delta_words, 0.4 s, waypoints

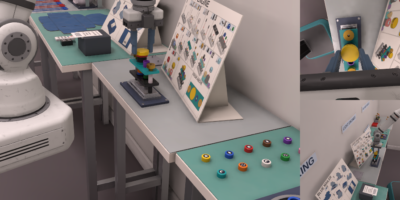R -15 339 1088, -1 100 3, 92 0 40, 41. Base. Camera 481, 1 42 91, 100 -2 0

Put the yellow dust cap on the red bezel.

R near 1 open 15 B500500500
